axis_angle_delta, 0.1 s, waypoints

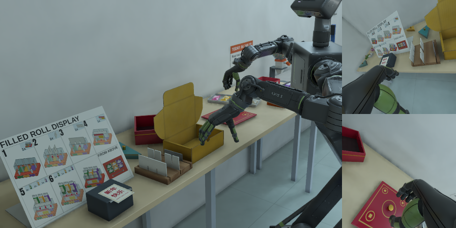R 345 -387 194, 1 1 -100, 76 -65 0, 47, tips 15 16 124, 21 78 125, 4 78 125, -12 78 122, -27 81 109. L 438 327 212, 0 -1 -100, -100 -1 0, 96, tips 15 12 123, 21 -106 124, 4 -106 125, -13 -107 122, -28 -104 102. Base. Camera 486 1518 740, 9 -94 -34, -100 -8 -5

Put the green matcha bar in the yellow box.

right position: 0.0 0.1 0.0; rotation: 0.72 -0.69 -0.03 0.1; gripper: 4.7; thumb: 0.0 0.0 0.0; index: 0.0 0.0 0.1; middle: 0.0 0.0 0.0; ring: 0.0 0.0 0.0
left position: 0.0 0.1 -0.1; rotation: -0.66 0.75 -0.08 0.1
base: -0.4 -3.3 2.0
